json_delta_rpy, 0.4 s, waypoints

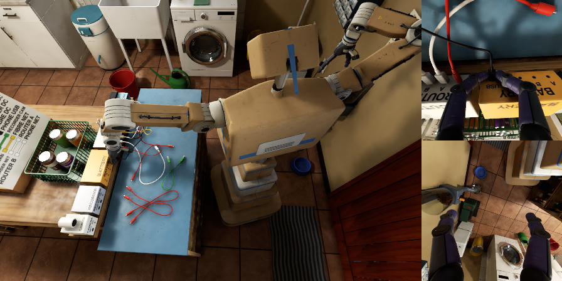R 227 -439 266, 0 0 -100, 0 100 0, 126, tips 0 -74 146, 0 74 147. L 120 735 61, 7 30 -95, -96 29 2, 12, tips 0 15 146, 0 -14 146. Base. Camera -453 344 1077, 47 -9 -88, -24 -97 -3

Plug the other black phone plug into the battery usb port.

{"right": {"position": {"x": 0.1, "y": 0.7, "z": 0.3}}, "left": {"position": {"x": -8.6, "y": -29.6, "z": 39.3}, "rotation": {"roll": -0.1, "pitch": -0.7, "yaw": 0.0}, "grip": 0.13, "thumb": {"thumb_x": 0.0, "thumb_y": 2.7, "thumb_z": -1.0}, "index": {"index_x": 0.0, "index_y": -3.6, "index_z": -0.7}}}
